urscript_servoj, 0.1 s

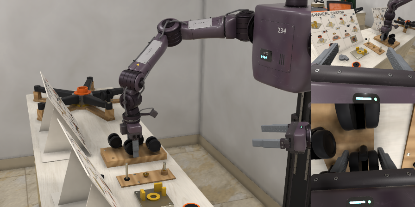R joints 85 41 -117 72 -60 6 133, 528 -303 46, -3 0 -100, 17 99 0, 63. L joints 6 108 -68 129 41 31 -116, 380 242 279, 61 -78 -15, -79 -61 -2, 110. Torso joints 756. Base. Camera 1151 1092 735, -44 -84 -31, -89 46 0
servoj([1.4754, 0.7112, -2.0501, 1.2630, -1.0525, 0.1022, 2.3290]) # right
rq_move(108) # right
servoj([0.1087, 1.8907, -1.1919, 2.2472, 0.7239, 0.5434, -2.0253]) # left
rq_move(0) # left
set_torso([0.756])
set_base([0.000, 0.000, 0.0000])

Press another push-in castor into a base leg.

servoj([1.4746, 0.7092, -2.0489, 1.2606, -1.0551, 0.1027, 2.3287]) # right
rq_move(168) # right
